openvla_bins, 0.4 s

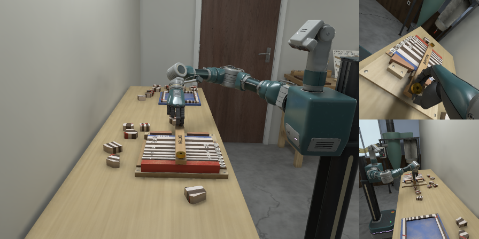R -2 9 1284, -4 95 32, 3 32 -95, 28, tips 15 25 124, 24 67 125, 7 67 125, -10 40 66, -21 39 60. Base. Camera 1316, 3 -95 -32

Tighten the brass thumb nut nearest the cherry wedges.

128 128 128 128 128 128 21 130 144 124 127 121 126 127 121 125 128 128 126 129 128 126 128 128 128
